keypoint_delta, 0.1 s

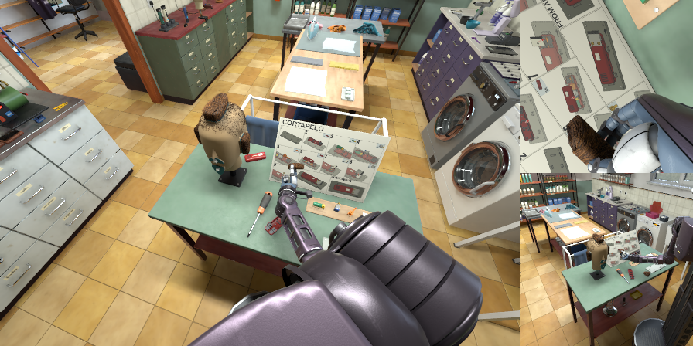R 133 620 493, 6 -31 95, 25 92 29, 16, tips 12 25 104, 20 54 105, 5 53 105, -9 36 47, -18 35 43. Base. Head -35 53. Camera 1651, 0 80 60, 100 0 0

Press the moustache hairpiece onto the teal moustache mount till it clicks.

R452485507522512502513485493t503525490i499487495m499489495r500500500l500500500 B500500500
